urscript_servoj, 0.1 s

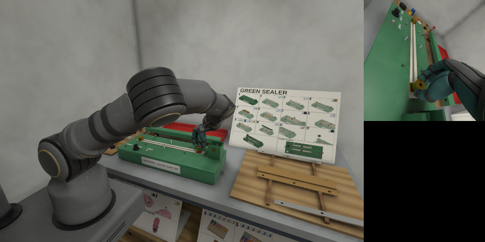R joints 88 56 70 97 -16 55 -78, 448 -168 89, 1 2 -100, 56 83 2, 17, tips 12 24 104, 20 55 105, 5 53 105. Torso joints 558. Base. Camera -162 -403 437, 84 43 -34, 44 -90 -3
servoj([1.5283, 0.9815, 1.2213, 1.6905, -0.2832, 0.9596, -1.3691])
rq_move(201)
set_thumb([0.012, 0.024, 0.104])
set_index([0.020, 0.055, 0.105])
set_middle([0.005, 0.053, 0.105])
set_torso([0.558])
set_base([0.000, 0.000, 0.0000])

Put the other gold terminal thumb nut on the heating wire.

servoj([1.5307, 0.9840, 1.2153, 1.6992, -0.2850, 0.9445, -1.3671])
rq_move(249)
set_thumb([0.013, 0.031, 0.102])
set_index([0.020, 0.050, 0.104])
set_middle([0.005, 0.050, 0.104])
